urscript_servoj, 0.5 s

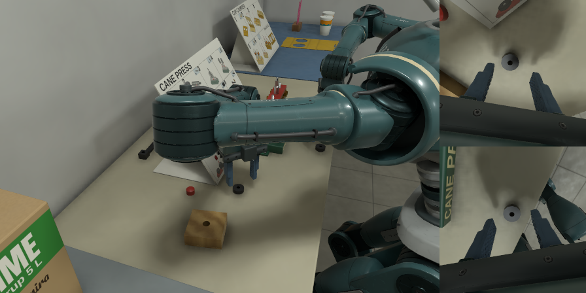R joints 91 27 -103 132 -99 81 -42, 278 -63 51, 1 0 -100, -53 -85 0, 54. L joints 109 65 -124 134 85 -72 45, 319 247 51, -1 0 -100, -37 -93 0, 55. Torso joints 340. Base. Camera -116 742 570, 60 -58 -55, -71 -71 -2
servoj([1.5813, 0.4705, -1.7981, 2.2986, -1.7224, 1.4058, -0.7415]) # right
rq_move(130) # right
servoj([1.9056, 1.1311, -2.1696, 2.3324, 1.4765, -1.2629, 0.7930]) # left
rq_move(128) # left
set_torso([0.340])
set_base([0.000, 0.000, 0.0000])

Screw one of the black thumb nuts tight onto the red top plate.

servoj([1.5747, 0.4591, -1.7993, 2.2950, -1.7291, 1.4023, -0.7331]) # right
servoj([1.9043, 1.1487, -2.1766, 2.3363, 1.4666, -1.2625, 0.7908]) # left
set_torso([0.339])
